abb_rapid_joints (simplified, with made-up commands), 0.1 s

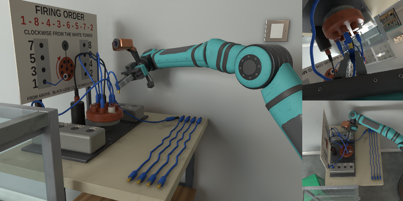R joints 53 37 59 64 103 -89, 750 -594 979, 53 74 -40, -73 65 22, 13. Camera 571 387 1142, 5 -97 -22, -100 -5 0
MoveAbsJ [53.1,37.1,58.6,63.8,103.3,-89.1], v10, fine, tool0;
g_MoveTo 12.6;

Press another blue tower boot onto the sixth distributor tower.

MoveAbsJ [51.5,39.9,54.6,63.7,102.5,-97.8], v200, fine, tool0;
g_MoveTo 0.3;
